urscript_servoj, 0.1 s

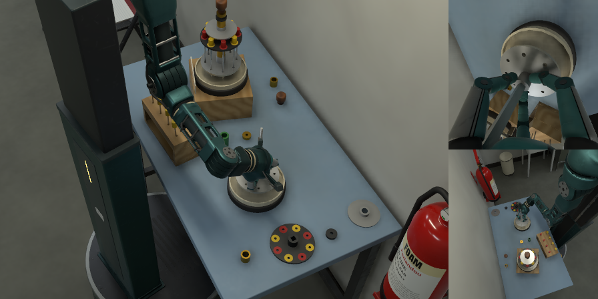R joints 93 -2 82 59 -82 111, 214 -250 92, 38 26 -89, -86 46 -23, 26, tips 0 -21 153, 18 11 150, -20 11 153. Torso joints 818. Base. Camera -499 -1004 1503, 38 49 -79, 79 -61 1
servoj([1.6205, -0.0270, 1.4267, 1.0258, -1.4281, 1.9420])
rq_move(209)
set_thumb([0.000, -0.021, 0.153])
set_index([0.018, 0.011, 0.150])
set_middle([-0.020, 0.011, 0.153])
set_torso([0.818])
set_base([0.000, 0.000, 0.0000])

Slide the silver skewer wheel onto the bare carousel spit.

servoj([1.6184, -0.0292, 1.4280, 1.0232, -1.4271, 1.9433])
rq_move(206)
set_thumb([0.000, -0.022, 0.152])
set_index([0.020, 0.012, 0.151])
set_middle([-0.021, 0.012, 0.153])
set_base([0.000, 0.000, 0.0003])
